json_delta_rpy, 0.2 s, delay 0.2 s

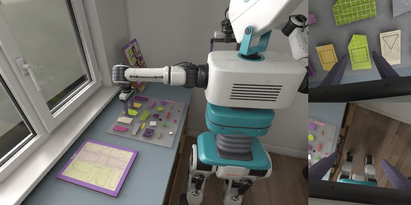R 371 40 1151, 0 0 -100, 0 -100 0, 128. L 297 629 790, -1 0 -100, -98 22 1, 73. Base. Camera -673 280 1590, 80 14 -59, 14 -99 -4

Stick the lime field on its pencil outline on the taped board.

{}
